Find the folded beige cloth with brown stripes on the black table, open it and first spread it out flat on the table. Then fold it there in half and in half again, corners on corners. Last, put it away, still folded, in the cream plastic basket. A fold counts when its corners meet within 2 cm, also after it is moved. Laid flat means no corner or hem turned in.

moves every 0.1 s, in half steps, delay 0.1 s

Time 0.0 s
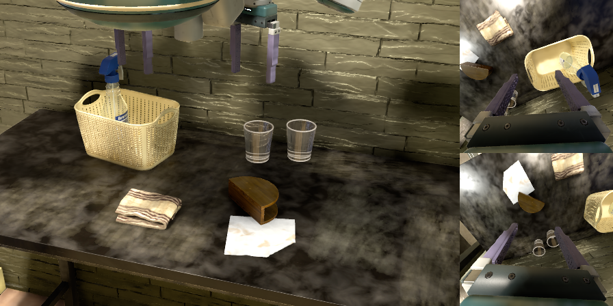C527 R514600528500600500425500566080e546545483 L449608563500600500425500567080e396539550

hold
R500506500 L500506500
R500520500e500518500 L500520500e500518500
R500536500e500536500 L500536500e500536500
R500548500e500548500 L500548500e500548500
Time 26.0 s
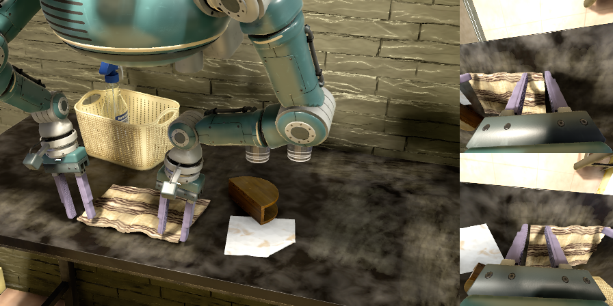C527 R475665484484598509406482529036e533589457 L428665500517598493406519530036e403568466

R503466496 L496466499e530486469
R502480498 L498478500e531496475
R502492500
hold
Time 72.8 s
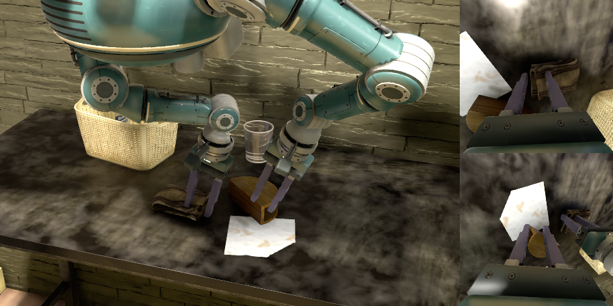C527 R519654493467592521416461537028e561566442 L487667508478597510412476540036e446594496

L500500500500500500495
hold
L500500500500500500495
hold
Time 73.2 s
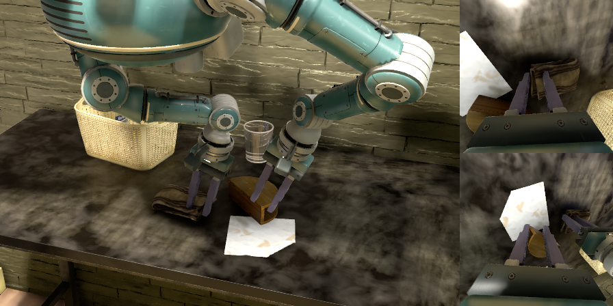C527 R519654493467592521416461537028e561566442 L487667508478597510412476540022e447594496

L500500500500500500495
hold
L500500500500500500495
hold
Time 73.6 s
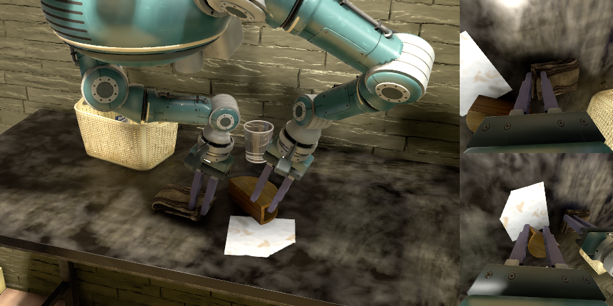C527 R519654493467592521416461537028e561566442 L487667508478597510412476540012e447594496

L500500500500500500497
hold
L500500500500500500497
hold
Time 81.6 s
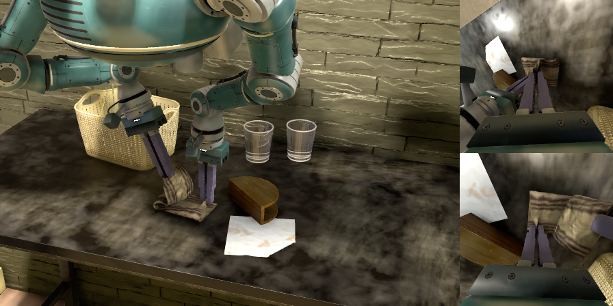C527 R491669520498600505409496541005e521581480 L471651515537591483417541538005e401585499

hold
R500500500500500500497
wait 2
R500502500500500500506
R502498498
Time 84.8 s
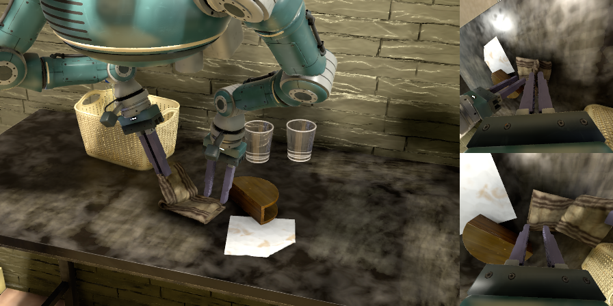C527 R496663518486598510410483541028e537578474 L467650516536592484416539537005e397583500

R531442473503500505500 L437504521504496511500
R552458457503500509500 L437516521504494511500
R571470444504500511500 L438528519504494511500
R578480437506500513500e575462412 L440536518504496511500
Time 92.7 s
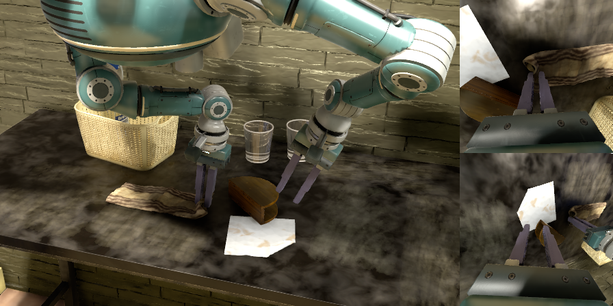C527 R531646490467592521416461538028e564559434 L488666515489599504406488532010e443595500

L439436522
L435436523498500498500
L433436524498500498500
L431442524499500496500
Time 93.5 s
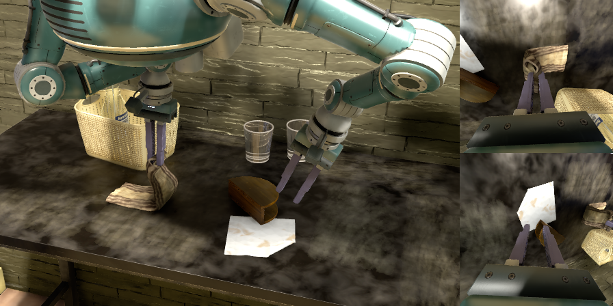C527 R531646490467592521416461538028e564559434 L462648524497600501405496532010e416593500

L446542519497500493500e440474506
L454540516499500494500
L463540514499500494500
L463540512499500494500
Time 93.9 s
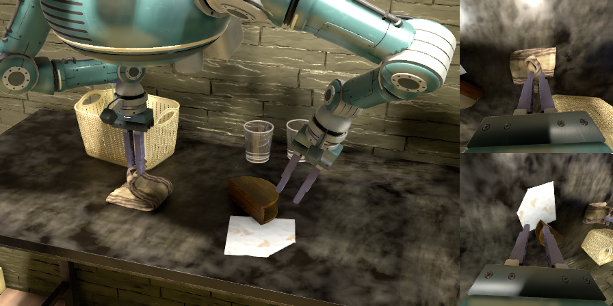C527 R531646490467592521416461538028e564559434 L450658528502600499405502533010e402587501

L468536510499500496500
L476528510499500496500
L487516506
hold
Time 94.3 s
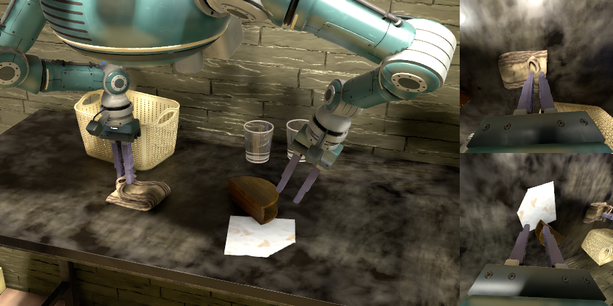C527 R531646490467592521416461538028e564559434 L445664530505600498406505533010e399585502

hold
L500500500
hold
L500500500500500500534
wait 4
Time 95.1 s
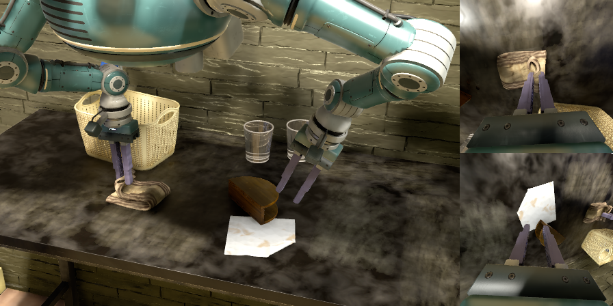C527 R531646490467592521416461538028e564559434 L445664530505600498406505533014e399585502

hold
hold
hold
hold
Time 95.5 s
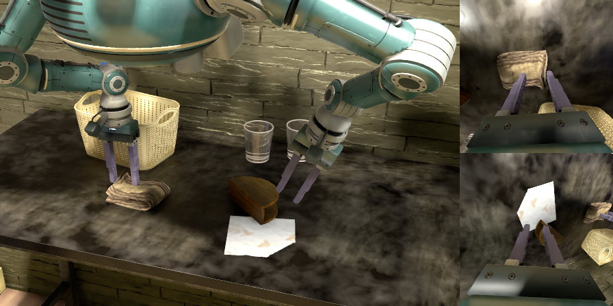C527 R531646490467592521416461538028e564559434 L445664530505600498406505533044e399585502

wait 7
L500492500
L500476498500500502500
L500460498502502502500
L502448498502508502500
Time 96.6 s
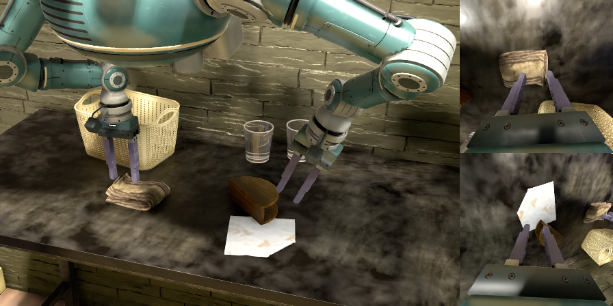C527 R531646490467592521416461538028e564559434 L445660530504600498406505533044e399584501

L502456498502516502500
L504478499500526502500
L505496497500534502500
L504500499500536500500
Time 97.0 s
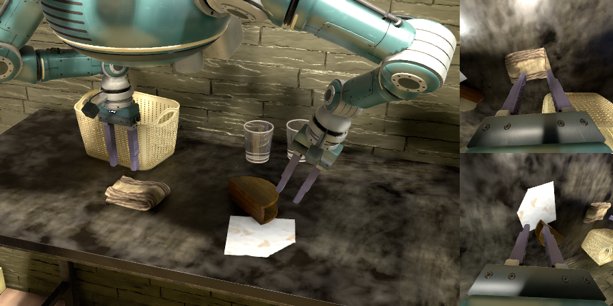C527 R531646490467592521416461538028e564559434 L446653529503600499411503545044e396583503

L505500497500536500500
L505500497500536500500
L505500497502538500500
L504502499502538500500
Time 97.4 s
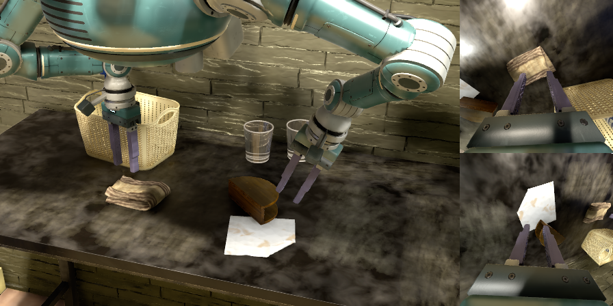C527 R531646490467592521416461538028e564559434 L447654529502600499428502569044e395582509

L504502499500536500500
L506500499500536500500
L505500497500536500500
L505500497500536500500
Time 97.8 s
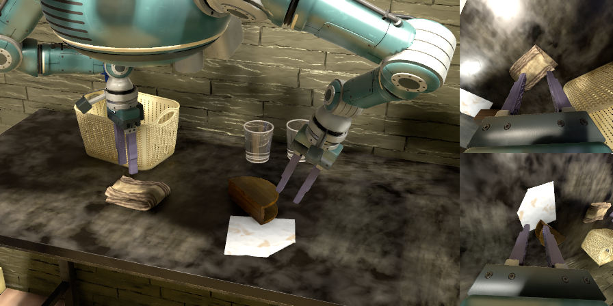C527 R531646490467592521416461538028e564559434 L448654528502600499448502586044e395581514

L504500499500536500500
L505500497502536500500
L505500497502536500500
L505500497500536500500
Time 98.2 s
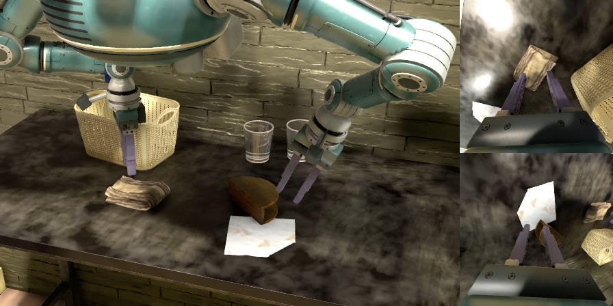C527 R531646490467592521416461538028e564559434 L449654528501600499472501596044e395580518

L504500499500538502500
L504502499500536502500
L506502499502536500500
L505500497500536500500
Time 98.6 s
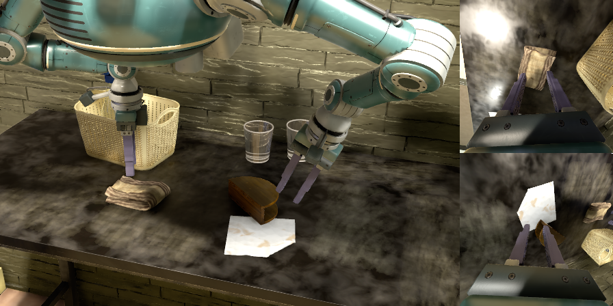C527 R531646490467592521416461538028e564559434 L450654527500600500498500600044e396580522

L505500497500536500500
L504500499500532500500
L504500499502528500500
L504500499500520500500
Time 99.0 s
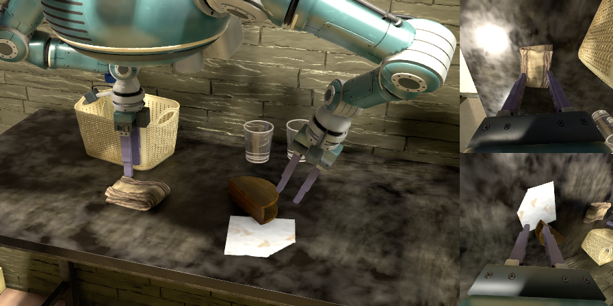C527 R531646490467592521416461538028e564559434 L451654527500600500522500598044e397580525

L502500500500512500500
L500500500
hold
hold
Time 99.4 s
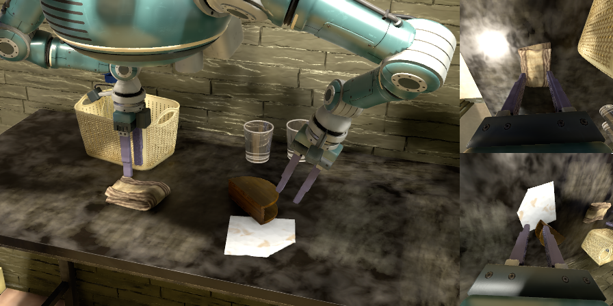C527 R531646490467592521416461538028e564559434 L451654527500600500527500596044e397580526

L498502500500494500496
L496502499498486498500
L492504497496478497500
L491506496494470497500
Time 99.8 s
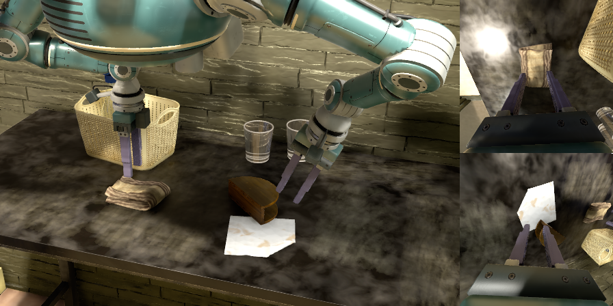C527 R531646490467592521416461538028e564559434 L450654527501600499519501598044e396579525

L490506498494466497500
L490506498494464497500
L488506498494462497496
L489508496494462497500
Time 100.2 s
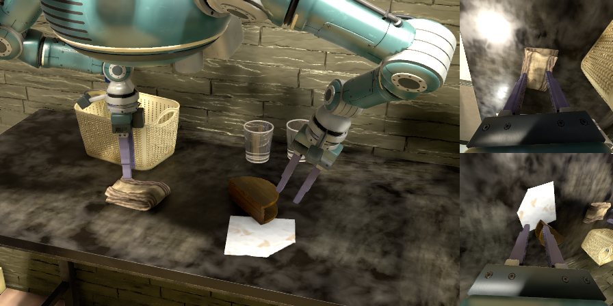C527 R531646490467592521416461538028e564559434 L448656526503600496497504600036e394578523

L489508496494462497496
L488508498494462497500
L488506498494462497500
L490506498494464497500
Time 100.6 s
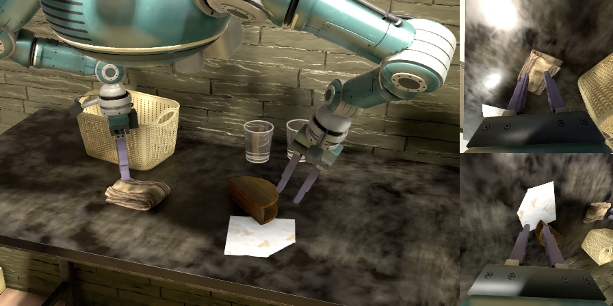C527 R531646490467592521416461538028e564559434 L446657526508599493467509594032e391576519

L490506498494464497500
L488508498492464497500
L489508496492462497500
L490506498494462497500
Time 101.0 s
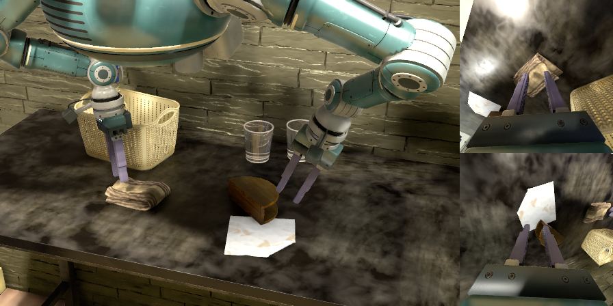C527 R531646490467592521416461538028e564559434 L444658525512599491447514583032e389575516

L490506498494462497500
L490506498494462497500
L490506498494464497500
L490508498494464497500
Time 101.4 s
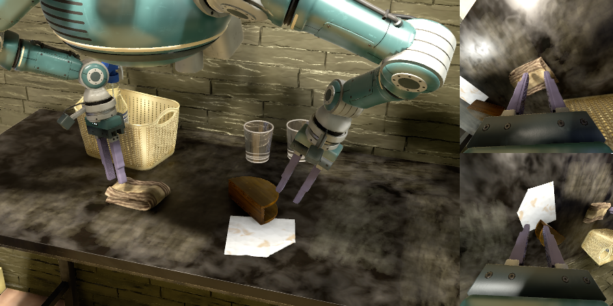C527 R531646490467592521416461538028e564559434 L442660525516598490426519565032e388574511

L488508498494464497500
L490506498494464497500
L490506500494466497500
L492506501496470497500
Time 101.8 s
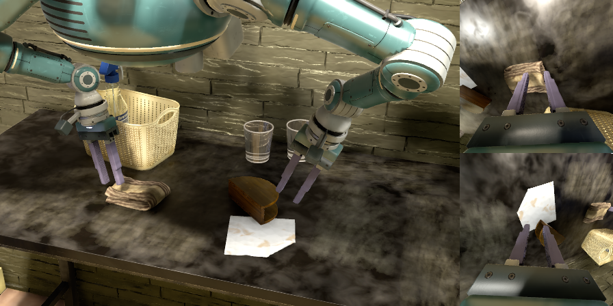C527 R531646490467592521416461538028e564559434 L439661525522597491412523541032e387573504

L494514499498480500500
L498522498498490500500
L500526500
L500524500
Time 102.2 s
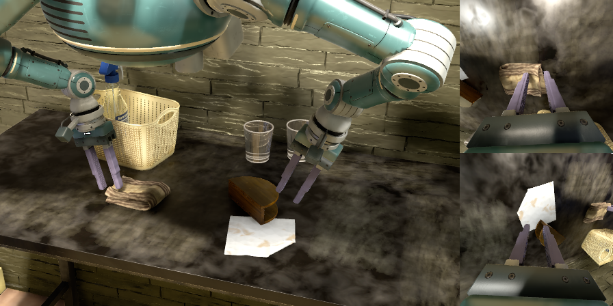C527 R531646490467592521416461538028e564559434 L438665524523597492408524532032e388575502

L500516500
hold
hold
L500500500500500500496
hold
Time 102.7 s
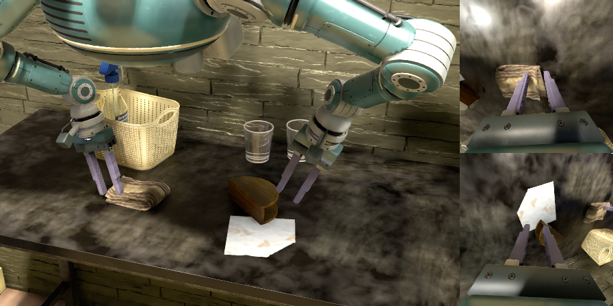C527 R531646490467592521416461538028e564559434 L438667524523597492408524532032e389576503

hold
hold
L500500500500500500496
hold
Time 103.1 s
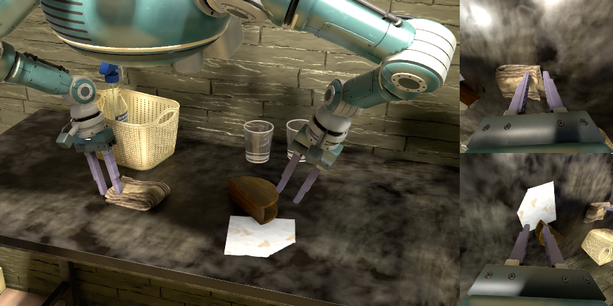C527 R531646490467592521416461538028e564559434 L438667524523597492408524532024e389576503

L500500500500500500496
hold
L500500500500500500496
hold
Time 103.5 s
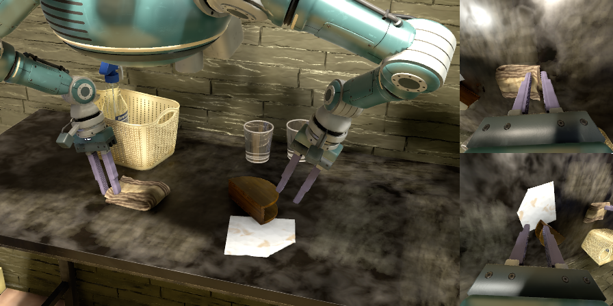C527 R531646490467592521416461538028e564559434 L439667524523597492408524532016e389576503

L500500500500500500496
hold
L500500500500500500497
hold
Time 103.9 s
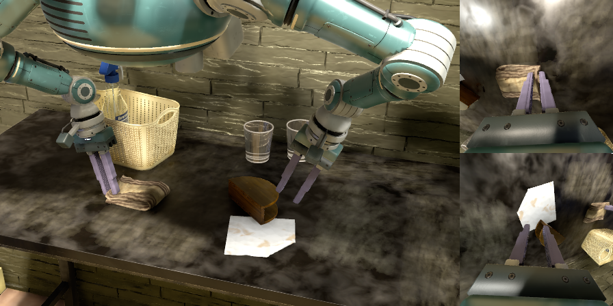C527 R531646490467592521416461538028e564559434 L439667524523597492408524532009e389576503

L500500500500500500497
hold
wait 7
L502490500
L509478497
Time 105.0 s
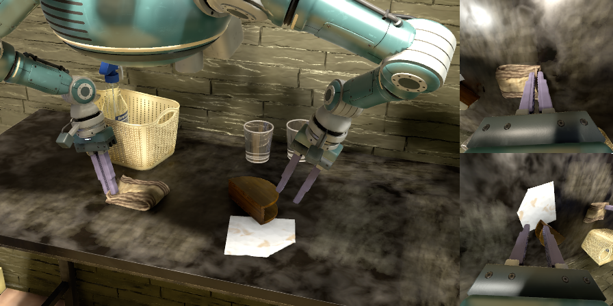C527 R531646490467592521416461538028e564559434 L439667524523597492408524532006e389575503

L517466495501500504500e503500482
L524460490503500509500e510508479
L532458490506500513500
L534462490505500515500
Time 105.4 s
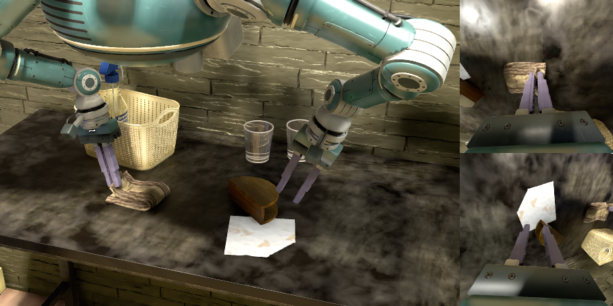C527 R531646490467592521416461538028e564559434 L442661523520598493408521532005e390576500

L528470493503500515500
L519478495504500511500
L511490498
hold
